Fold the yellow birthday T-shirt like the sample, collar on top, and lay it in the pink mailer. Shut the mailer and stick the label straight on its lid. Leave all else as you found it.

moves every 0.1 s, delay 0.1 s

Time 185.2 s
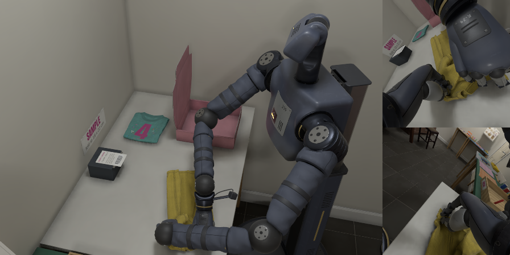C540 R518813463509600498485499401000t515536624i522550625m508551626r488547621l472549609e518751567 L487813465508600501510500400000t512458624i522450626m502449624r487453621l472451609e554743420

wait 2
R499503501501501500500 L500502499
R499499501 L499499499500500499500
R499493502500501500500 L499492500500499498500
R499486503500502499500 L499486502
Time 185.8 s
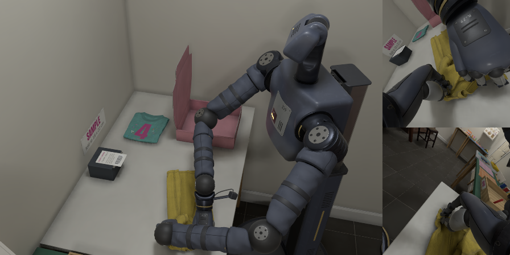C540 R518812464509600499483500401000t515537624i522550626m508551626r488547621l472549609e517751567 L487812465509600501510500401000t512457624i522451625m501449624r487453621l472451609e554742419

R500480504500502499500 L499480504499498499500
R501477505499502499500 L500478506499497498500
R500477508498503499500 L500478508498497498500t508464478
R499479510498502499500 L499479509498497498500
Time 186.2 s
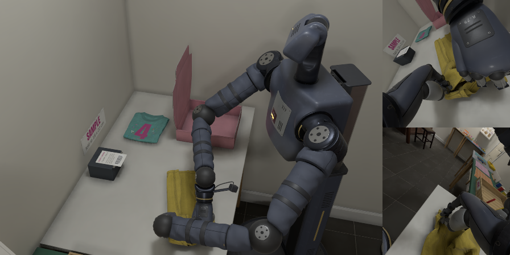C540 R518803466510599497480499402000t515537624i522550626m509551626r488547621l472549609e515749571 L487803468511599500514498401000t512454623i522452625m501448625r487453621l472451609e553739417

R499481510498502500500 L499481511498497499500
R500484509498502500500 L499485510498497499500
R500489507498501499500 L500489507498498499500
R500494505 L500493505499499499500
